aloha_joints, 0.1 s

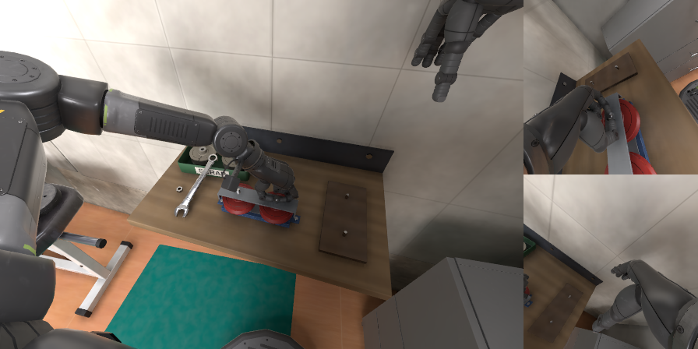R joints 116 37 -74 99 -99 100 -120, 473 -160 1264, 0 0 -100, 100 0 0, 96, tips 15 -12 123, 21 106 124, 4 106 125, -13 107 122, -28 104 102. L joints 105 39 -122 106 113 -30 -30, 428 54 939, 2 0 -100, -18 98 0, 5, tips 17 -33 106, 18 -60 108, 7 -45 63, -10 -43 56, -22 -41 51. Torso joints 322. Base. Head 14 46. Camera 82 -2 1415, 66 18 -73, 24 -97 -2
[1.835, 0.674, -2.122, 1.853, 1.979, -0.518, -0.521, 0.05, 0.017, -0.033, 0.106, 0.018, -0.060, 0.108, 0.007, -0.045, 0.063, -0.010, -0.043, 0.056, -0.022, -0.041, 0.051, 2.026, 0.638, -1.294, 1.730, -1.727, 1.751, -2.096, 1.00, 0.015, -0.012, 0.123, 0.021, 0.106, 0.124, 0.004, 0.106, 0.125, -0.013, 0.107, 0.122, -0.028, 0.104, 0.102, 0.322, 0.000, 0.000, 0.000, 0.245, 0.802]

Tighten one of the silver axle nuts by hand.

[1.777, 0.681, -2.044, 1.810, 2.057, -0.612, -0.673, 0.00, 0.018, -0.037, 0.104, 0.019, -0.052, 0.105, 0.007, -0.045, 0.063, -0.010, -0.043, 0.056, -0.021, -0.041, 0.052, 2.026, 0.638, -1.294, 1.731, -1.727, 1.752, -2.095, 1.00, 0.015, -0.012, 0.123, 0.021, 0.106, 0.124, 0.004, 0.106, 0.125, -0.013, 0.107, 0.122, -0.028, 0.104, 0.102, 0.322, 0.000, 0.000, 0.000, 0.244, 0.801]
